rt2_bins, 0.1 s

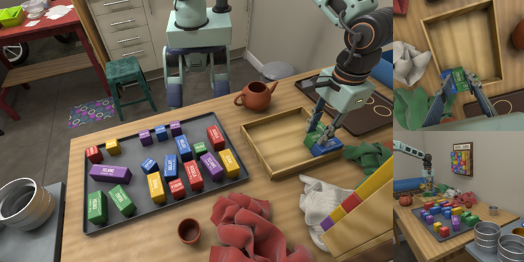R 587 361 872, 0 -1 -100, -94 -33 0, 37. Camera 982 67 1352, -65 -7 -75, -2 100 -8

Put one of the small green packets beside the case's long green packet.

0 128 128 128 128 128 128 120
